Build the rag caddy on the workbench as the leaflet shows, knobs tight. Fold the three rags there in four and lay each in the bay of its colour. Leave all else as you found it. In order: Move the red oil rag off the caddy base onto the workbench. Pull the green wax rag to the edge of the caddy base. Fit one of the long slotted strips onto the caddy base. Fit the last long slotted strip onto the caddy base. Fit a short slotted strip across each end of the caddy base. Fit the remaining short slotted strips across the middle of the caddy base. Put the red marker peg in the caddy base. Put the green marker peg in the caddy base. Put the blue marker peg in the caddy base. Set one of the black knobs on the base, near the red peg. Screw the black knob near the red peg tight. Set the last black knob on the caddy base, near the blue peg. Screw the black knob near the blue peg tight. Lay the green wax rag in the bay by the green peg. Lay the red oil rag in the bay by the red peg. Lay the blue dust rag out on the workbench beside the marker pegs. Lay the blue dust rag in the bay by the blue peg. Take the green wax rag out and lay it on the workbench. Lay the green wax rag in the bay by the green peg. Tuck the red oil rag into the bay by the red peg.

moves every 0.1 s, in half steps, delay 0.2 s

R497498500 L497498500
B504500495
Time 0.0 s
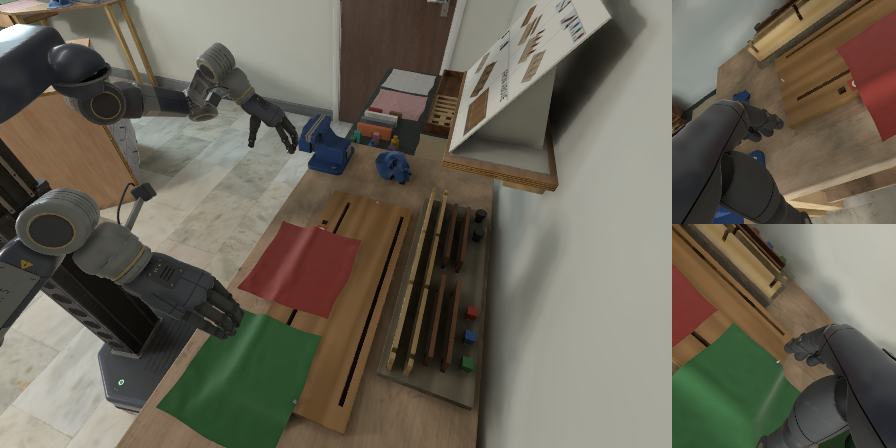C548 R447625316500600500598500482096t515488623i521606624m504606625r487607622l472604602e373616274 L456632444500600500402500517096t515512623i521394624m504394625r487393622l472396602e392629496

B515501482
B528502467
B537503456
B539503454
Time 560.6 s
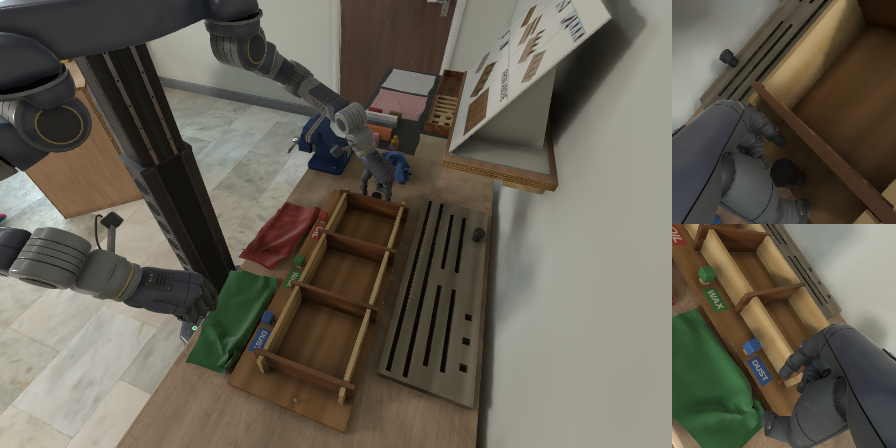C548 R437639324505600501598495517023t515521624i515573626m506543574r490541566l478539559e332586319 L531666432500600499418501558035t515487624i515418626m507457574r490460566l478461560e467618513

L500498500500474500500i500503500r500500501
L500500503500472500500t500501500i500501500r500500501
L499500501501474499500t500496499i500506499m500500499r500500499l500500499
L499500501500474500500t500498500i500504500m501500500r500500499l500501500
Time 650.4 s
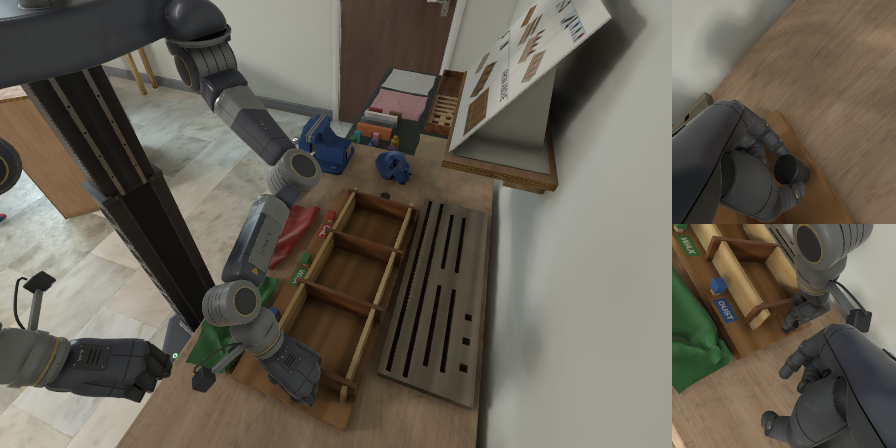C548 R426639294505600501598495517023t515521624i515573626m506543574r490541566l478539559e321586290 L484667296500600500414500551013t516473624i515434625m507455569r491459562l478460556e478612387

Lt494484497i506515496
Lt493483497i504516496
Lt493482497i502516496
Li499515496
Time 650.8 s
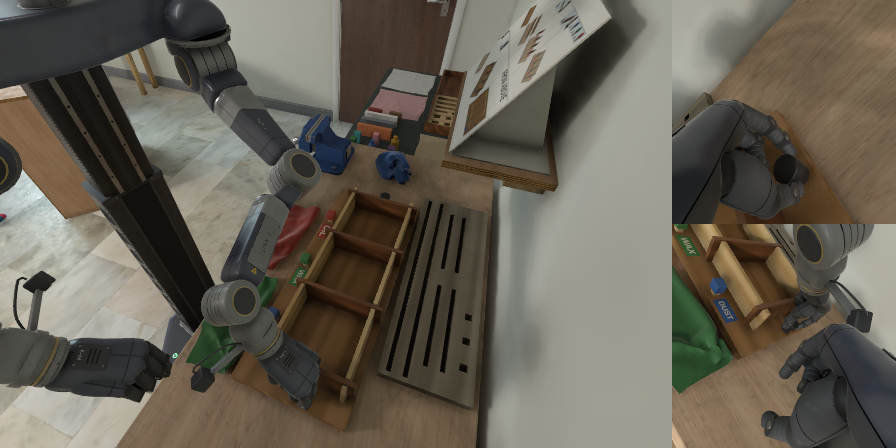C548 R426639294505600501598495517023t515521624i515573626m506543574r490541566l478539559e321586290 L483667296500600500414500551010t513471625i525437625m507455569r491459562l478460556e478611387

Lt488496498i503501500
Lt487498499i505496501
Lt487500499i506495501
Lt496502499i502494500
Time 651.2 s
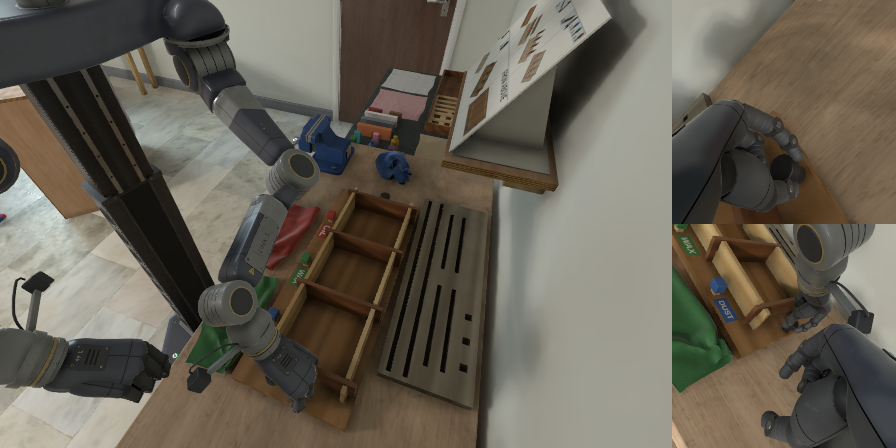C548 R426639294505600501598495517023t515521624i515573626m506543574r490541566l478539559e321586290 L483667296500600500414500551006t502470625i530441625m507455569r491459562l478460556e478612387

Lt506506499i494492500
Lt514508500i486491500
Lt517507500i483494500
Lt513502500i489499500
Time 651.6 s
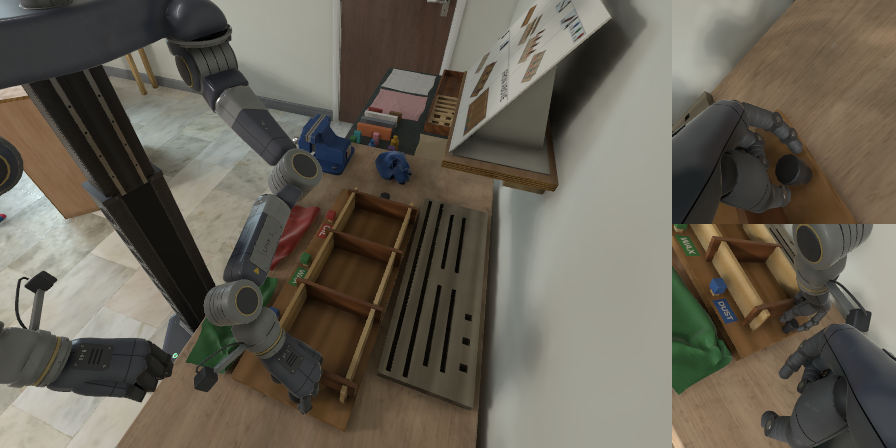C548 R426639294505600501598495517023t515521624i515573626m506543574r490541566l478539559e321586290 L484667296500600500414500551015t505474625i526431625m507455569r491459562l478460556e478612387

Lt507494499i496507499
Lt502487498i501513498
Lt501485497i502515497
Lt497487497
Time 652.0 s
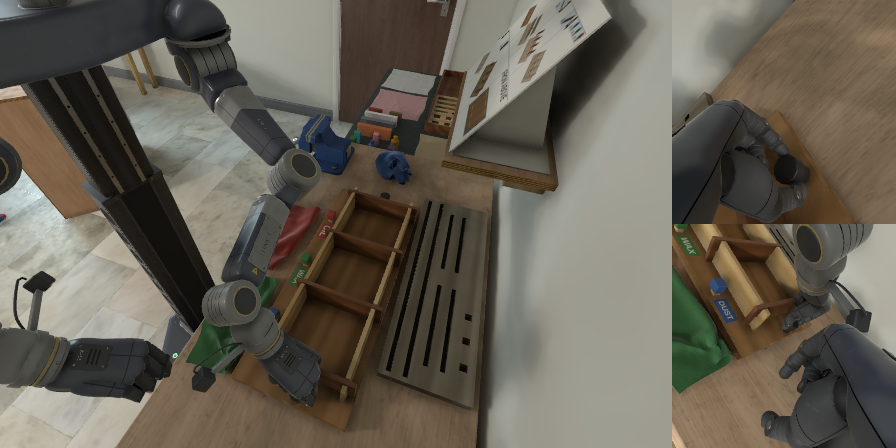C548 R426639294505600501598495517023t515521624i515573626m506543574r490541566l478539559e321586290 L484667296500600500414500551014t517473624i515433625m507455569r491459562l478460556e478612387

Lt496487496i502513496
Lt495487496i503514496
Lt495486497i505514496
Lt494484497i506515496
Lt493483497i505515496
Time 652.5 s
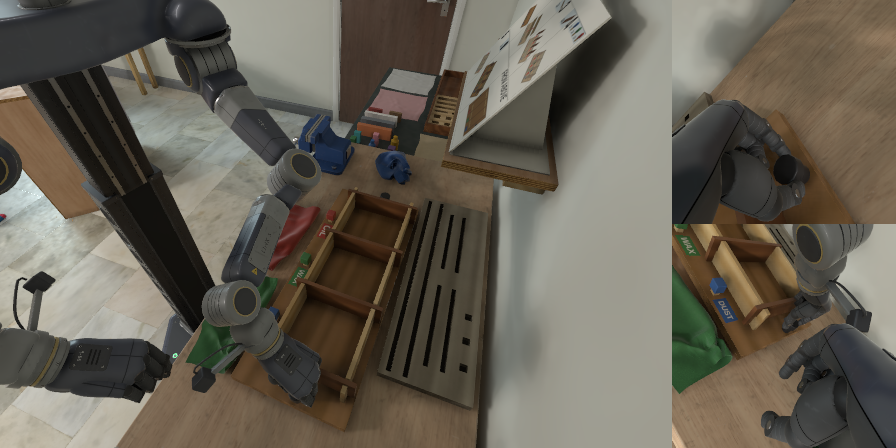C548 R426639294505600501598495517023t515521624i515573626m506543574r490541566l478539559e321586290 L484667296500600500414500551013t516473624i518434625m507455569r491459562l478460556e478612387

Lt492482497i503516496
Lt493482497i501516496
hold
Lt488497498i505499500
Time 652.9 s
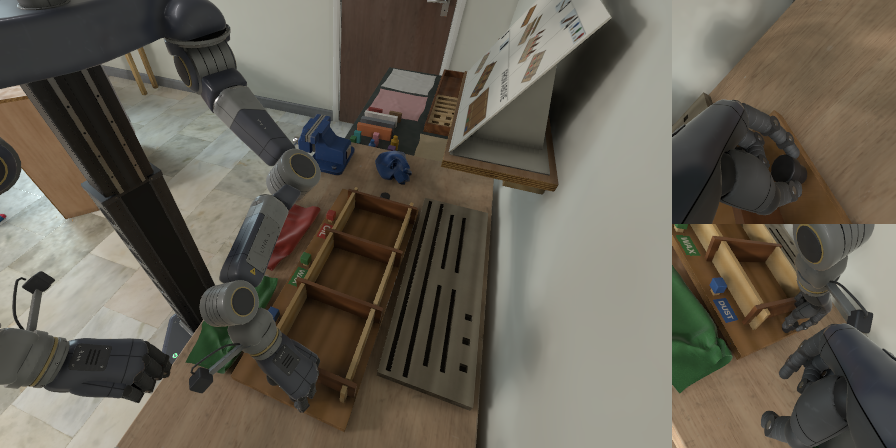C548 R426639294505600501598495517023t515521624i515573626m506543574r490541566l478539559e321586290 L482666295500600500414500551006t511470626i527441625m507455569r491459562l478460556e478611387

Lt486500498i506494501
Lt488501498i505493501
Lt500504499i498492500
Lt510508500i489492500
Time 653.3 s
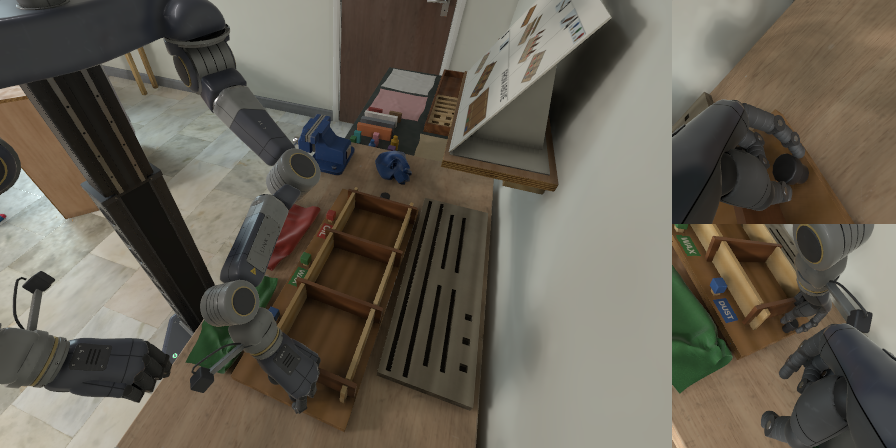C548 R426639295505600501598495518023t515521624i515573626m506543574r490541566l478539559e321586289 L484667296500600500414500550007t498469624i533438625m507455569r491459562l478460556e478612387

Lt517508500i484493500
Lt515504500i486497500
Lt509497499i493503499
Lt503490498i498510498
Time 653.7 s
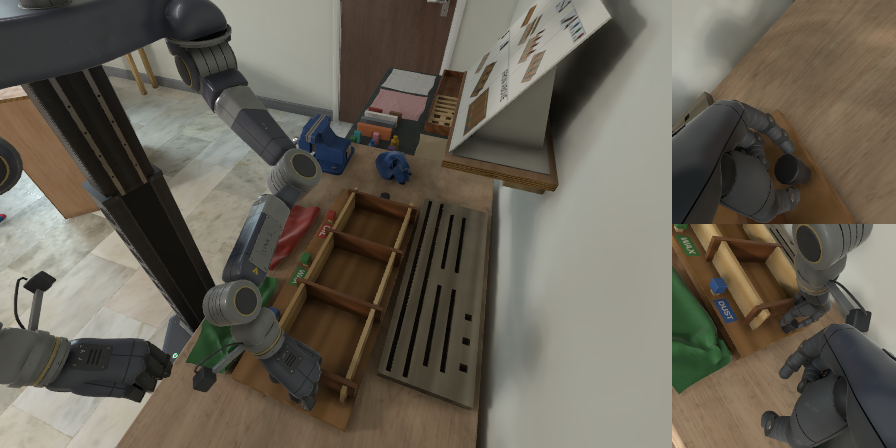C548 R426639294505600501598495517023t515521624i515573626m506543574r490541566l478539559e321586290 L484667296500600500414500551019t512477625i519430625m507455569r491459562l478460556e478612387

Lt501485497i502515497
Lt497487497i502514497
hold
Lt496487497i503513497
Lt496486497i505514496
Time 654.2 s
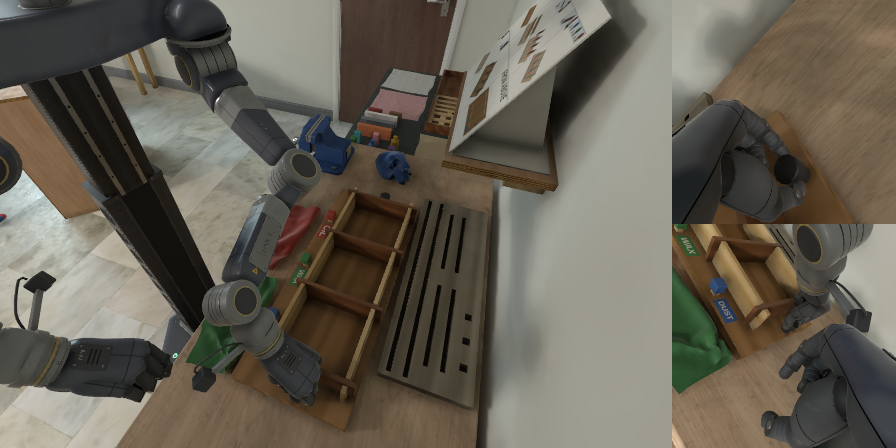C548 R426639294505600501598495517023t515521624i515573626m506543574r490541566l478539559e321586290 L484667296500600500414500551013t516473624i515434625m507455569r491459562l478460556e478612387

Lt495485497i506514496
Lt493484497i505515496
Lt493483497i504516496
Lt493482497i502516496
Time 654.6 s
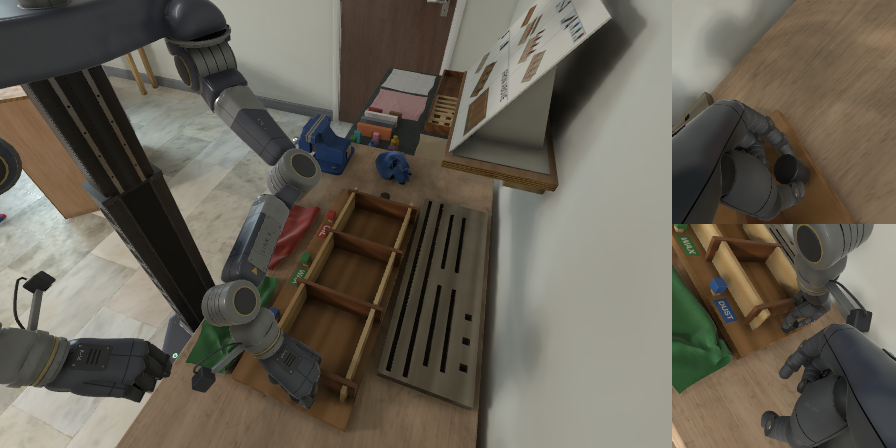C548 R426639294505600501598495517023t515521624i515573626m506543574r490541566l478539559e321586290 L483667296500600500414500551011t514472625i523435625m507455569r491459562l478460556e478612387

hold
Lt488496499i503499501
Lt487499498i505495501
Lt487500498i505494501
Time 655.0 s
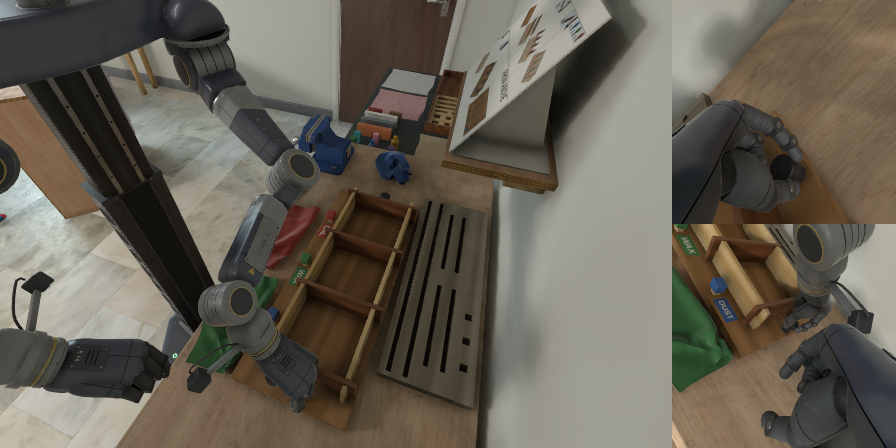C548 R425639294505600501598495517023t515521624i515573626m506543574r490541566l478539559e321586290 L482666295500600500414500551005t509469626i529443624m507455569r491459562l478460556e478611387

Lt498503499i501494500
Lt507508500i493492500
L496498502t515509500i485492500
Lt517506500i484494500
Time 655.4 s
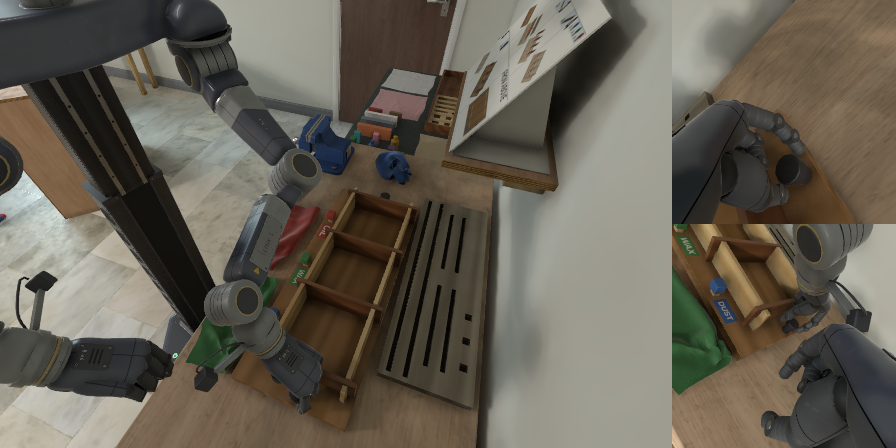C548 R426639295505600501598495518023t515521624i515573626m506543574r490541566l478539559e321586290 L484667296500600500414500550010t499471624i532436625m507455569r491459562l478460556e478612387

Lt512500500i490500500
Lt505492499i497508499
Lt501486497i501515497
Lt500485497i502515497
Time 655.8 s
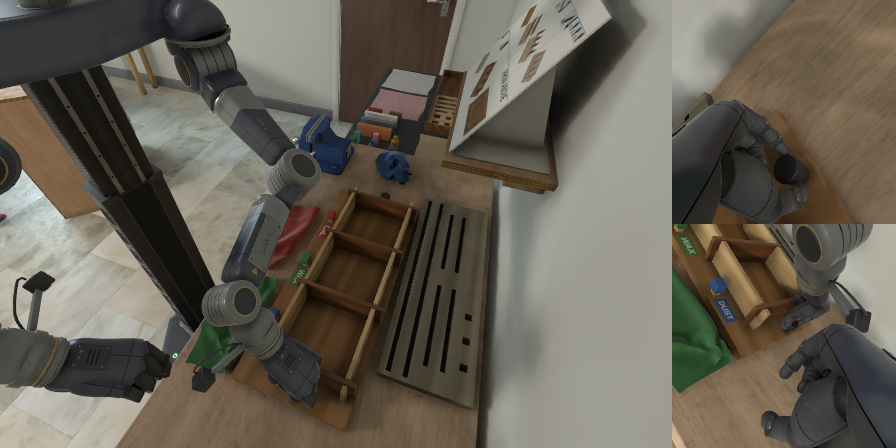C548 R426639294505600501598495517023t515521624i515573626m506543574r490541566l478539559e321586290 L484667296500600500414500551016t517475624i515432625m507455569r491459562l478460556e478612387

Lt497487497
Lt496487497i503513497
Lt495486497i504514496
Lt494485497i505514496
Lt493484497i505515496
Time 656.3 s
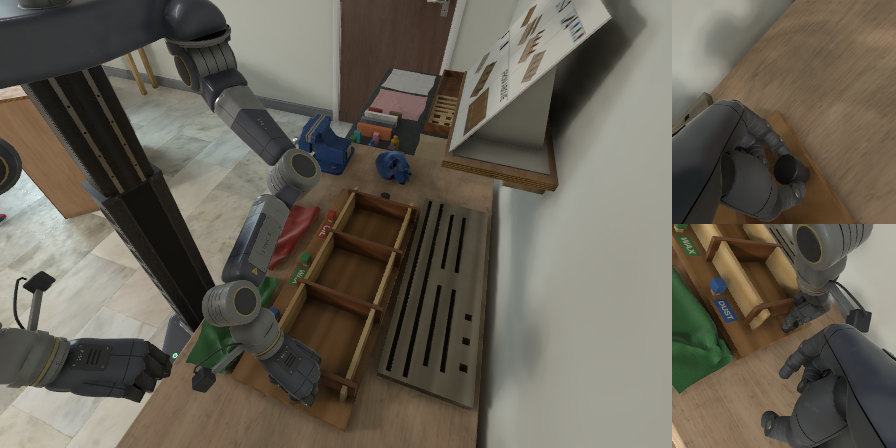C548 R426639294505600501598495517023t515521624i515573626m506543574r490541566l478539559e321586290 L484667296500600500414500551013t516473624i517434625m507455569r491459562l478460556e478612387

Lt493483497i505515496
Lt493482497i503516496
Lt494482497i501515496
Li498513496
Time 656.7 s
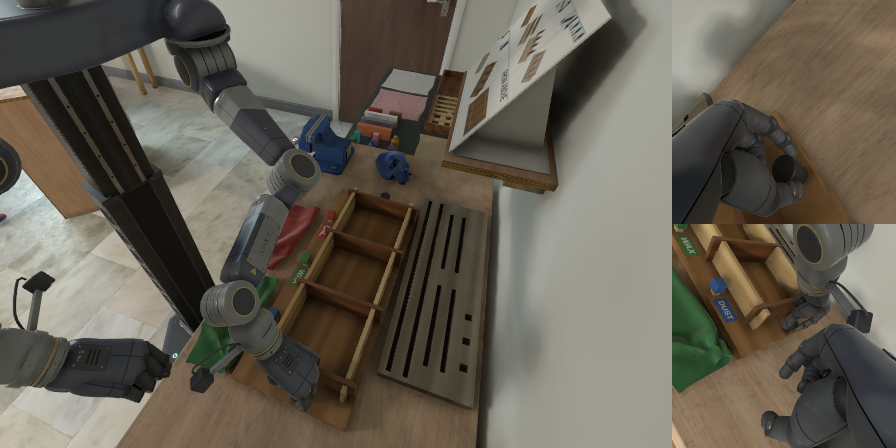C548 R426639294505600501598495517023t515521624i515573626m506543574r490541566l478539559e321586290 L483667295500600500414500551008t512470626i526439625m507455569r491459562l478460556e478612387

Lt487498498i504497500
Lt486500498i506493501
L512502508t488502498i504492501
Lt502505499i497492500
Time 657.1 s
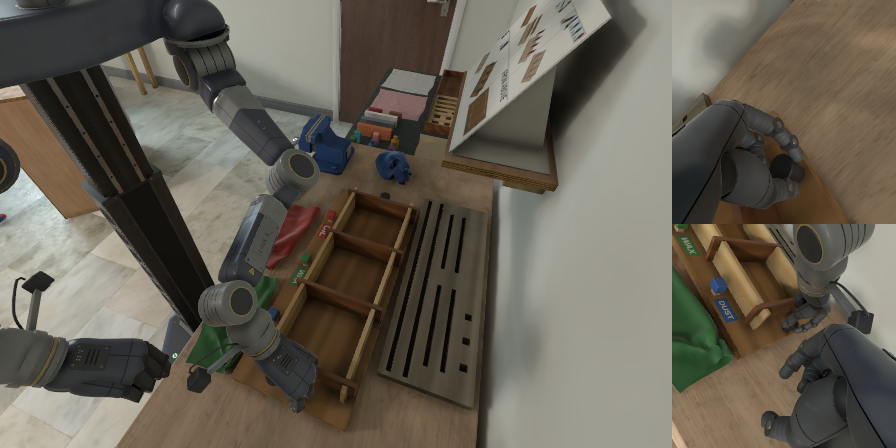C548 R426639294505600501598495517023t515521624i515573626m506543574r490541566l478539559e321586289 L483667296500600500414500551006t501469625i531440624m507455569r491459562l478460556e478612387

Lt512508500i488492500
L496496502t518507500i484493500
Lt514503499i487498500
Lt507496499i494505500
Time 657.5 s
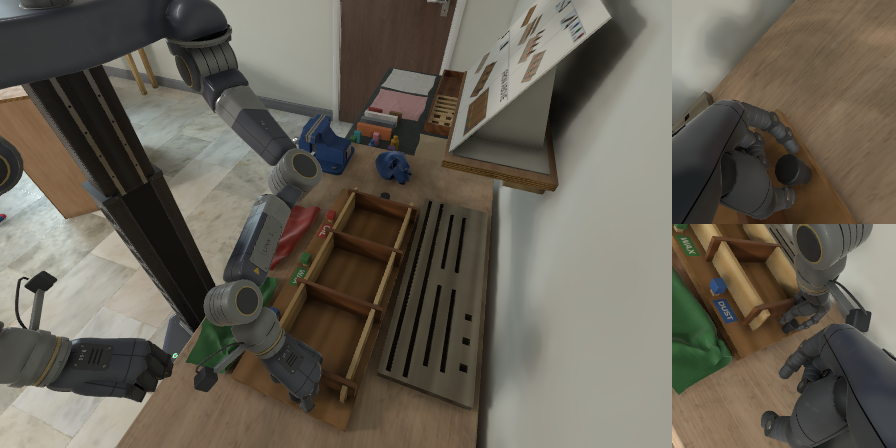C548 R426639294505600501598495517023t515521624i515573626m506543574r490541566l478539559e321586290 L484667296500600500414500551018t510476625i521430625m507455569r491459562l478460556e478612387

Lt502489498i499512498
Lt501485497i502515497
Lt497487498i502514497
Li503513497
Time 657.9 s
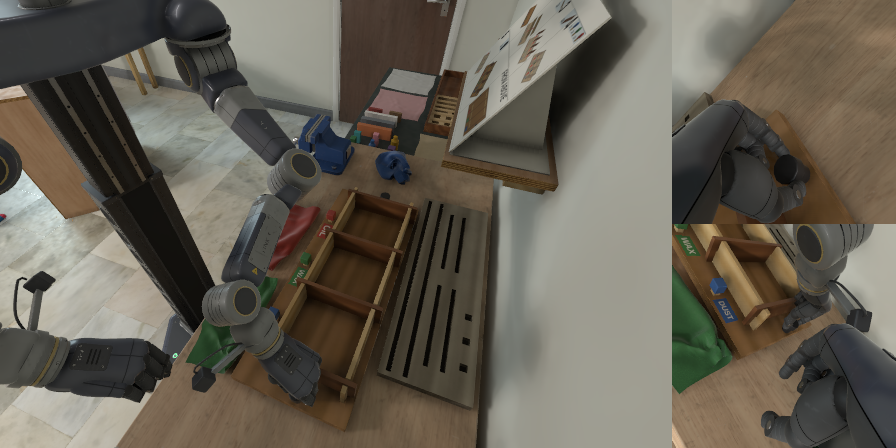C548 R426639294505600501598495517023t515521624i515573626m506543574r490541566l478539559e321586290 L484667296500600500414500551013t517473624i515434625m507455569r491459562l478460556e478612387

Lt496487497i504513496
Lt495486497i505514496
Lt494485497i505515496
Lt493484497i505515496
Lt492483497i503516496
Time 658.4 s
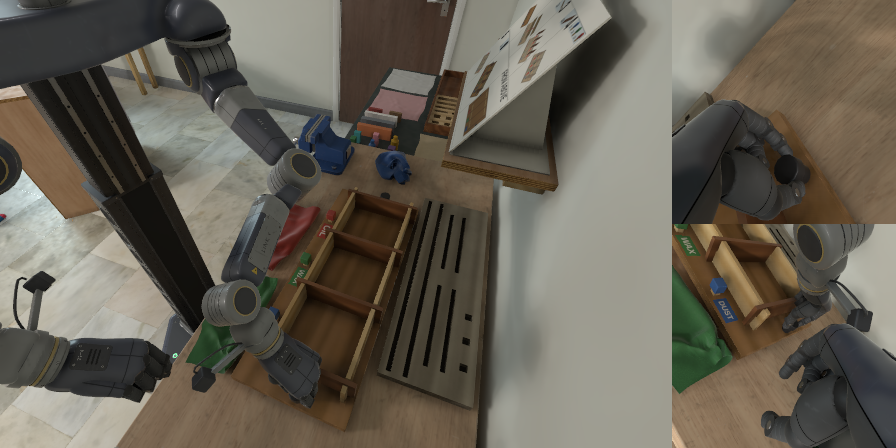C548 R426639294505600501598495517023t515521624i515573626m506543574r490541566l478539559e321586290 L484667296500600500414500551012t515472625i521434625m507455569r491459562l478460556e478611387

Lt493482497i501515496
Li499513496
Lt488497498i504499500
Lt486500498i506495501
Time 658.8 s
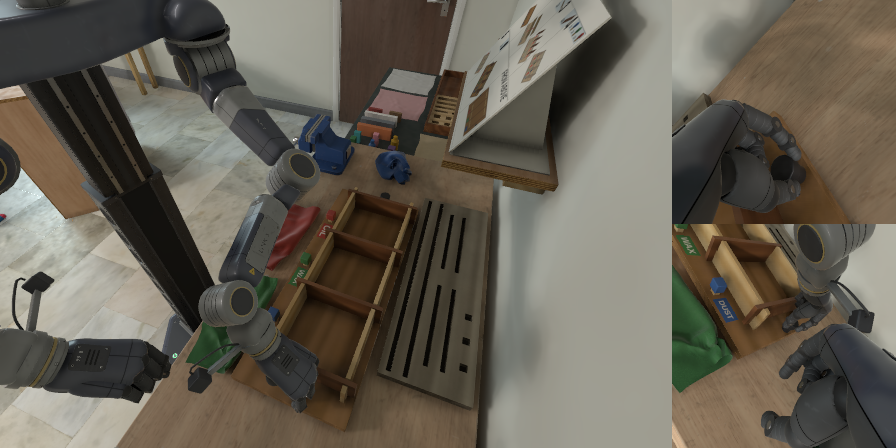C548 R425639294505600501598495517023t515521624i515573626m506543574r490541566l478539559e321586290 L482666295500600500414500551004t510469626i528443624m507455569r491459562l478460556e478611387

Lt487501498i505494501
Lt499504499i500493500
Lt509507500i491491500
Lt517508500i485492500
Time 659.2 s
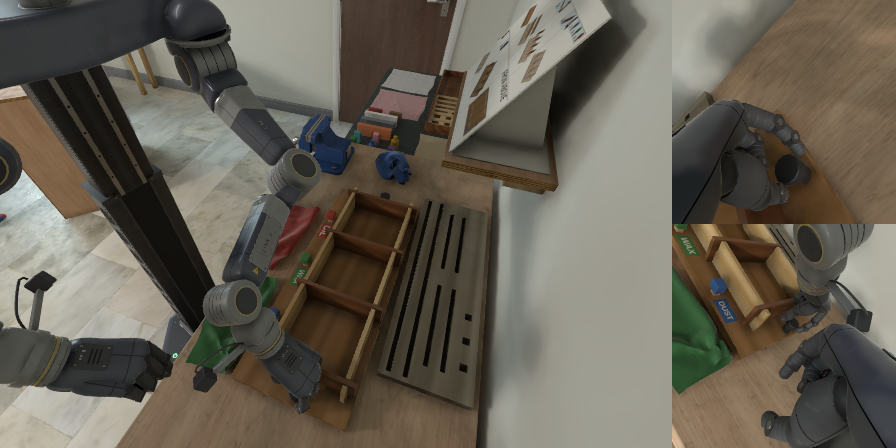C548 R426639295505600501598495518023t515521624i515573626m506543574r490541566l478539559e321586290 L484667296500600500414500550009t498470624i532437625m507455569r491459562l478460556e478612387

Lt516506500i485495500
Lt510499500i491502500
Lt504491499i498509499
Lt501485497i501515497
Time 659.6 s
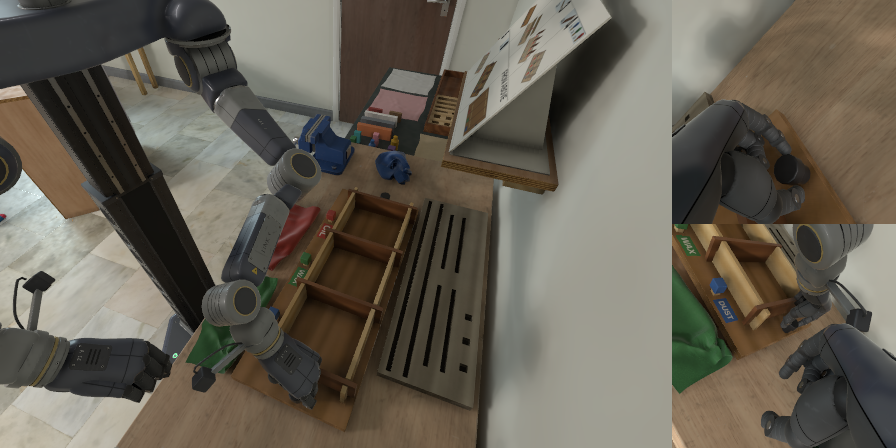C548 R426639294505600501598495517023t515521624i515573626m506543574r490541566l478539559e321586290 L484667296500600500414500551019t516477624i515430625m507455569r491459562l478460556e478612387

Lt497487497i502514497
Lt497487497i502513497
Lt496487497i503513497
Lt496486497i505514496
Lt495485497i505514496
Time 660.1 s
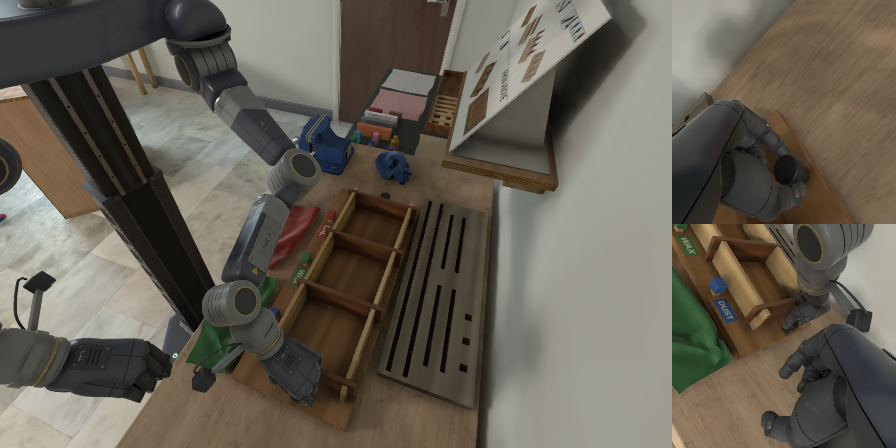C548 R426639294505600501598495517023t515521624i515573626m506543574r490541566l478539559e321586290 L484667296500600500414500551013t516473624i516434625m507455569r491459562l478460556e478612387

Lt494484497i505515496
Lt493483497i504515496
Lt493482497i502516496
Lt494482497i500515496
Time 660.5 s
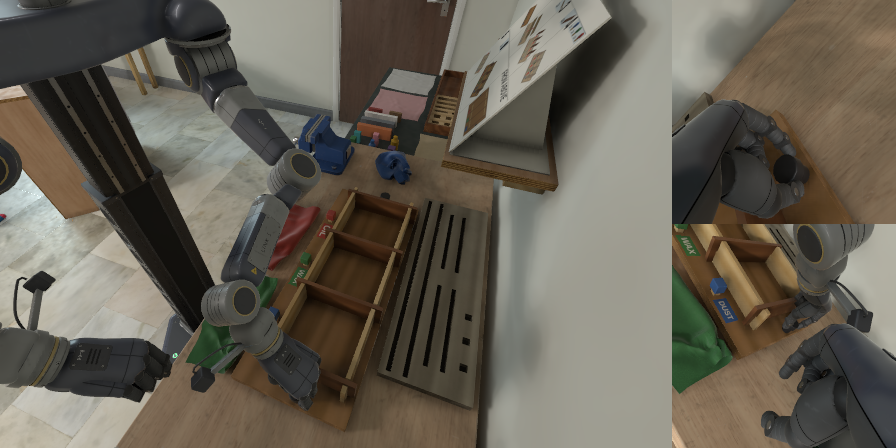C548 R426639294505600501598495517023t515521624i515573626m506543574r490541566l478539559e321586290 L483667296500600500414500551010t513471625i525437625m507455569r491459562l478460556e478611387

Lt488496498i504501500
Lt487498498i505496501
Lt487500498i506494501
Lt496502499i502494500
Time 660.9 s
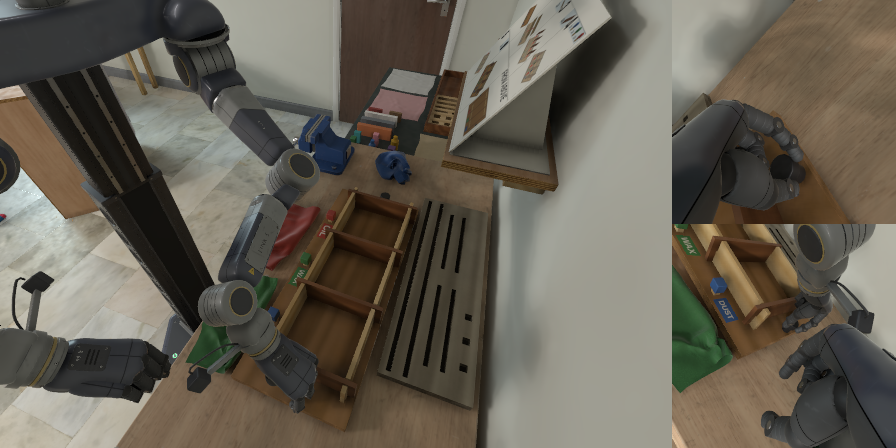C548 R426639294505600501598495517023t515521624i515573626m506543574r490541566l478539559e321586290 L483667296500600500414500551006t502469625i531441625m507455569r491459562l478460556e478612387

Lt505507500i494493500
Lt514509500i487492500
Lt517507500i483494500
Lt513502500i489499500
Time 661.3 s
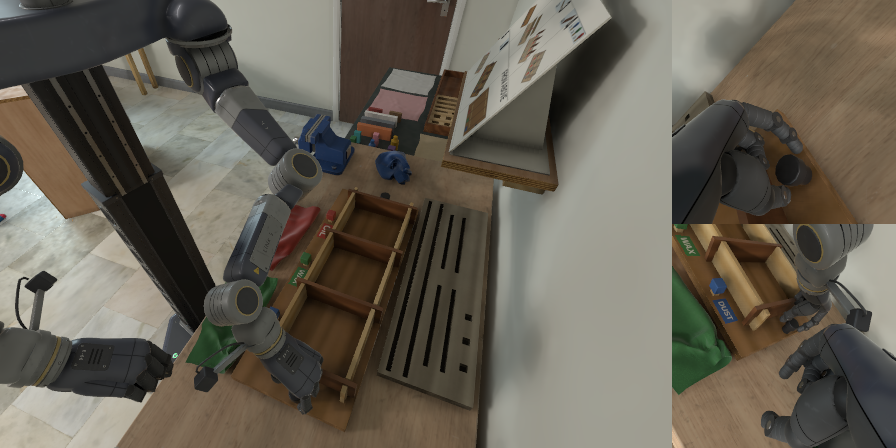C548 R426639294505600501598495517023t515521624i515573626m506543574r490541566l478539559e321586290 L484667296500600500414500551013t502473624i529433625m507455569r491459562l478460556e478612387

Lt506494499i495506499
Lt502487498i500513498
Lt501485497i502515497
Lt497487497
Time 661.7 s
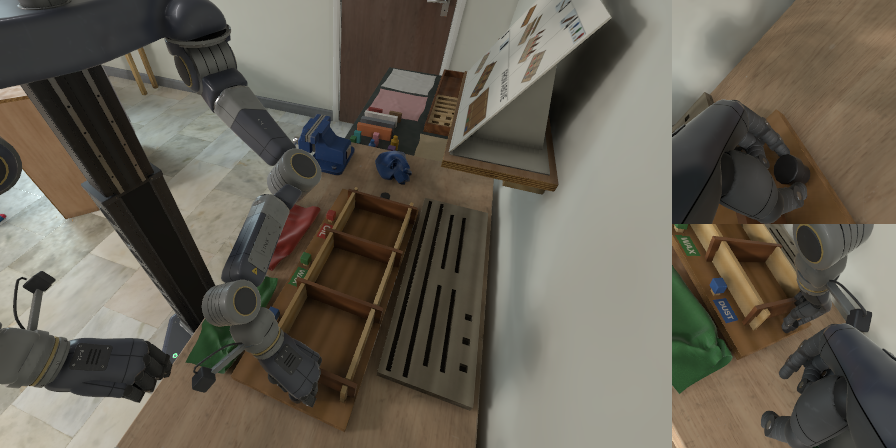C548 R426639294505600501598495517023t515521624i515573626m506543574r490541566l478539559e321586290 L484667296500600500414500551014t517474624i515433625m507455569r491459562l478460556e478612387

hold
Lt496487497i504513496
Lt495486497i505514496
Lt494485497i505514496
Lt493484497i504515496
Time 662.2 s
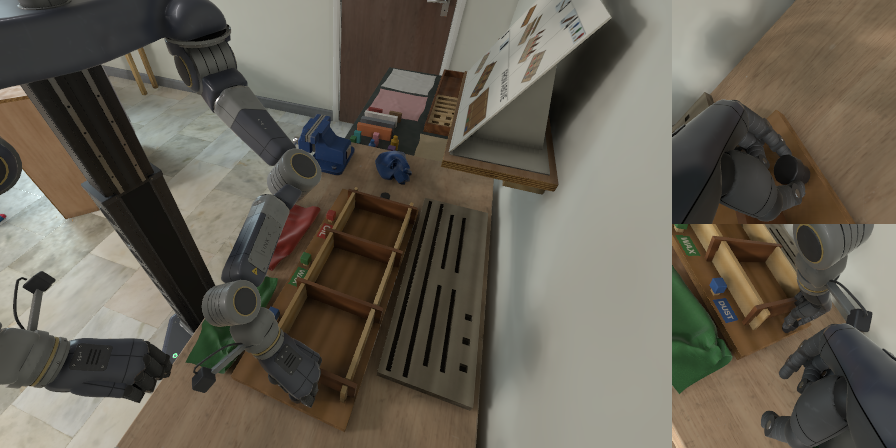C548 R426639294505600501598495517023t515521624i515573626m506543574r490541566l478539559e321586290 L484667296500600500414500551013t516473625i519434625m507455569r491459562l478460556e478612387

Lt493483497i503516496
Lt494483497
Lt495483497i499514496
Lt488498498i504499500
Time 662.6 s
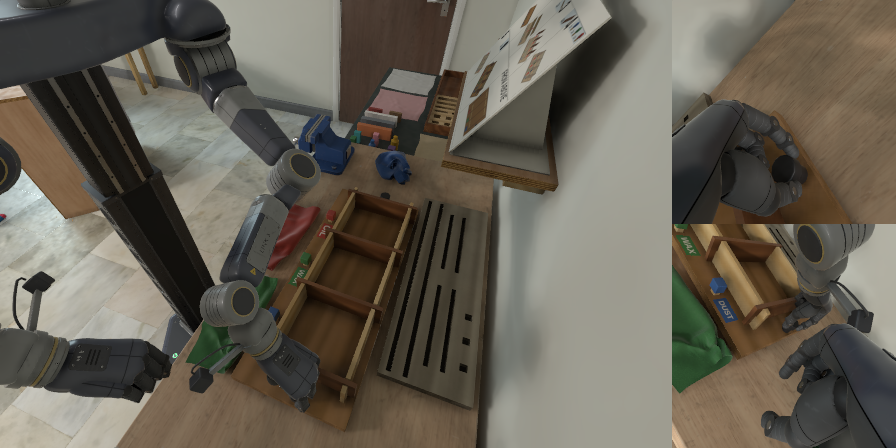C548 R426639294505600501598495517023t515521624i515573626m506543574r490541566l478539559e321586290 L483666295500600500414500551008t512470626i526440625m507455569r491459562l478460556e478611387

Lt487501498i506495500
Lt488502498i504494500
Lt500504499i498493500
Lt510507500i490492500
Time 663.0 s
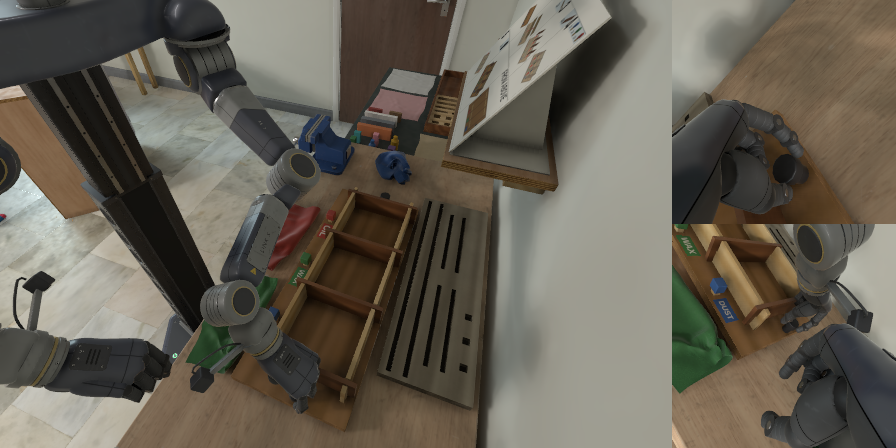C548 R426639295505600501598495517023t515521624i515573626m506543574r490541566l478539559e321586289 L484667296500600500414500550009t499470624i532437625m507455569r491459562l478460556e478612387

Lt516507500i485493500
Lt514503500i487498500
Lt508497499i493504500
Lt503489499i499511499
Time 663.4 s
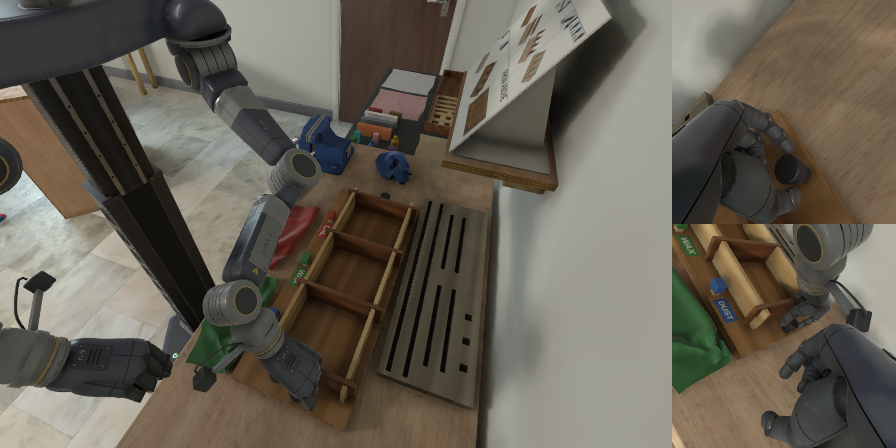C548 R426639294505600501598495517023t515521624i515573626m506543574r490541566l478539559e321586290 L484667296500600500414500551020t514477624i517429625m507455569r491459562l478460556e478612387

Lt501485497i502515497
Lt497487498i502514497
hold
Lt497487497i502513497
Li503513496
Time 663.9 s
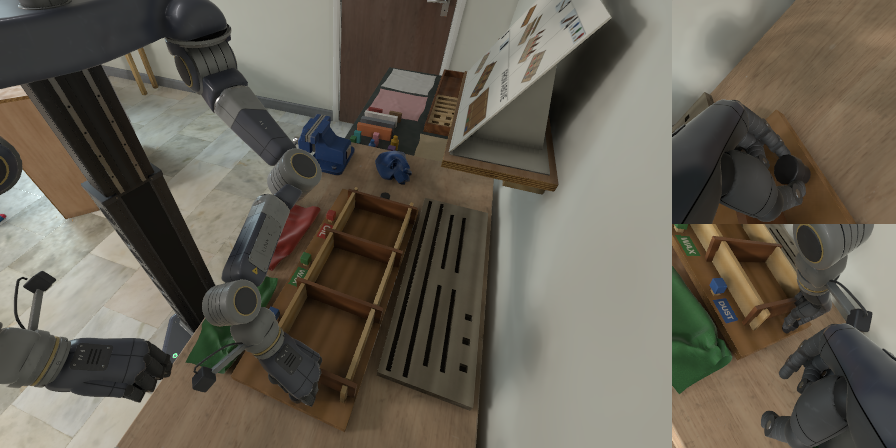C548 R426639294505600501598495517023t515521624i515573626m506543574r490541566l478539559e321586290 L484667296500600500414500551013t516473625i515434625m507455569r491459562l478460556e478611387

Lt497487496i504514496
Lt496486497i504514496
Li504514496
Lt495486497
Lt495485496i502514496
Lt493500500i502500500
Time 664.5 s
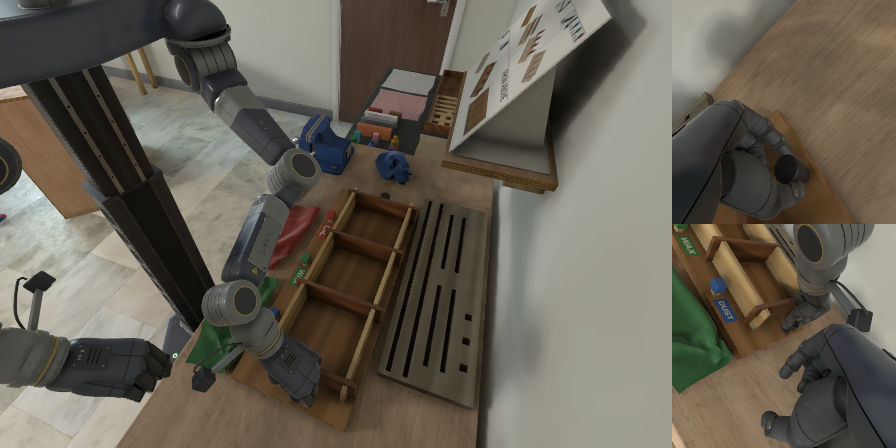C548 R426639294505600501598495517023t515521624i515573626m506543574r490541566l478539559e321586290 L484667296500600500414500550012t515472625i520434625m507455569r491459562l478460556e478611387

Lt492503500i503497500
Lt493504499i502496499
Lt499503499i500496500
Lt504503500i496497500
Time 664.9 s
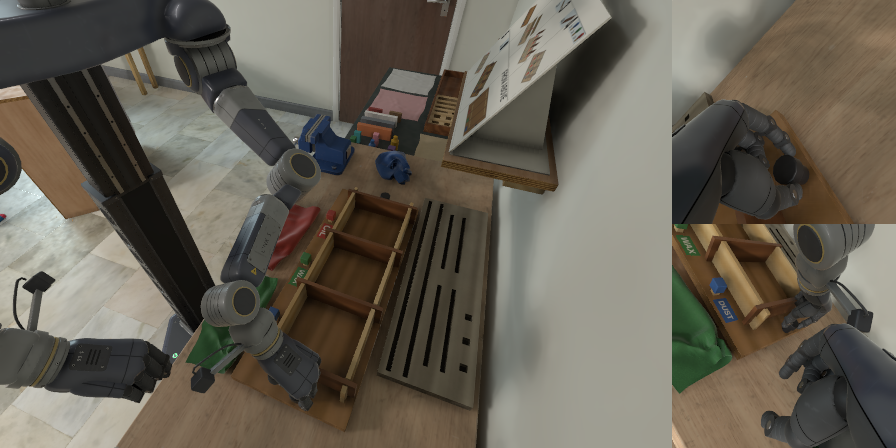C548 R426639294505600501598495517023t515521624i515573626m506543574r490541566l478539559e321586290 L484667296500600500414500550015t509474625i523433625m507455569r491459562l478460556e478612387

Lt508502500i493498500
Lt508501500i492499500
Lt505498500i495502500
Lt502492499i499509499
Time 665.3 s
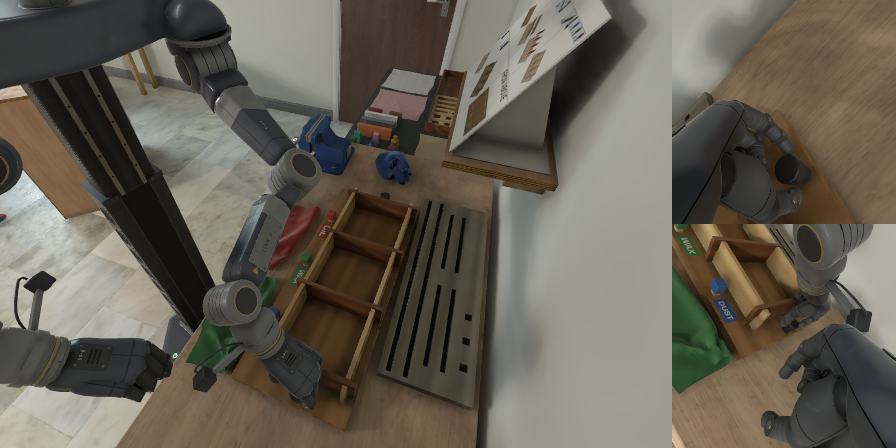C548 R426639294505600501598495517023t515521624i515573626m506543574r490541566l478539559e321586290 L484667296500600500414500551020t514478624i518429625m507455569r491459562l478460556e478612387

Lt501486497i502514497
Lt501485497i502515497
Lt497487497
Li502513497
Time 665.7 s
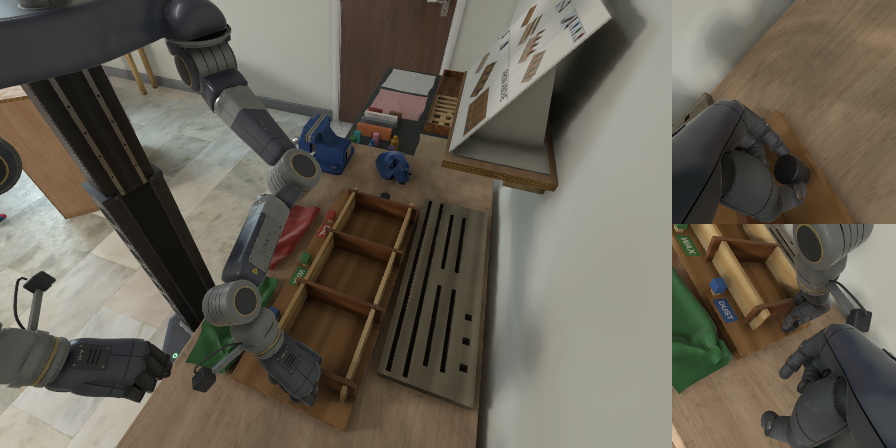C548 R426639294505600501598495517023t515521624i515573626m506543574r490541566l478539559e321586290 L484667296500600500414500551013t517473624i515434625m507455569r491459562l478460556e478612387

hold
Lt497487497i503513496
Li503513496
Li503513496
Lt496486496i503513496
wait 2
Lt498491498i502508498
Lt496500499i502500499
Lt495505500i502495500
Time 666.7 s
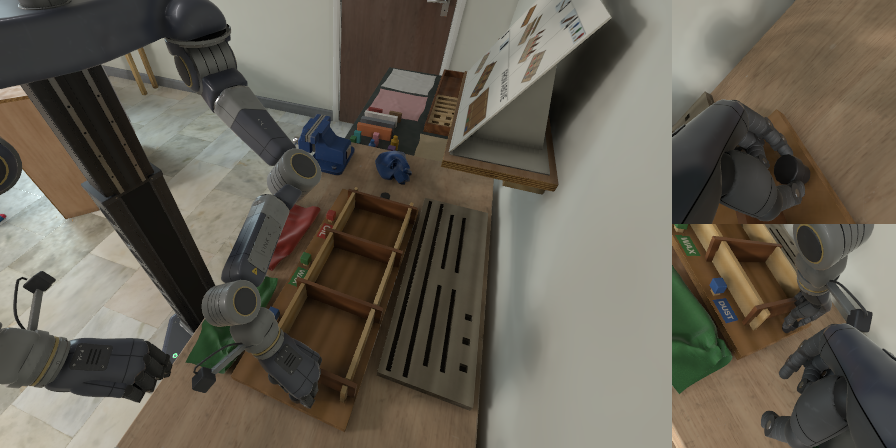C548 R426639294505600501598495517023t515521624i515573626m506543574r490541566l478539559e321586290 L484667296500600500414500550013t516473624i519434625m507455569r491459562l478460556e478612387

Li500496500
Lt499503500i498497500
Lt503502500i497498500
Lt504501500i496499500
